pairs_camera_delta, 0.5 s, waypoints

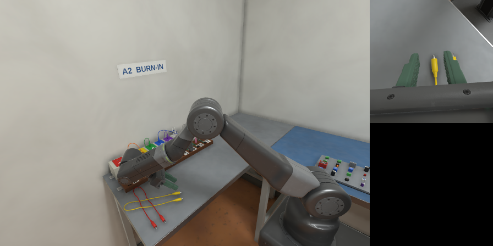R -47 273 754, 74 56 38, 17 39 -91, 37. Base. Camera 1406, -7 -92 -39

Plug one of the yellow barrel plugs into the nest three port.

position x=+5 y=+47 z=+17 rotation rx=-0.9 ry=+0.0 rz=-0.1 grip=-15 | base forward=+0 left=+0 turn_left=+0.0
